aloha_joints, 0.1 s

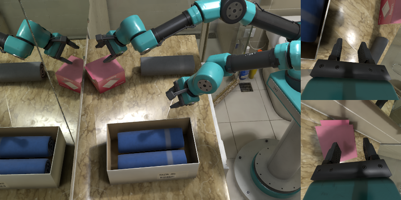R joints 4 54 53 -50 35 0, 922 -422 149, 64 -25 -72, 18 -87 46, 62. L joints -29 46 87 -28 23 51, 739 -89 150, 48 -36 -80, -4 -92 39, 45. Camera 1064 587 1093, -20 -58 -79, -94 34 -1
[-0.512, 0.799, 1.513, -0.485, 0.397, 0.895, 0.47, 0.064, 0.946, 0.923, -0.875, 0.612, 0.003, 0.65]

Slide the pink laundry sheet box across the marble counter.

[-0.513, 0.798, 1.518, -0.467, 0.385, 0.881, 0.47, 0.068, 0.953, 0.912, -0.900, 0.614, 0.024, 0.65]
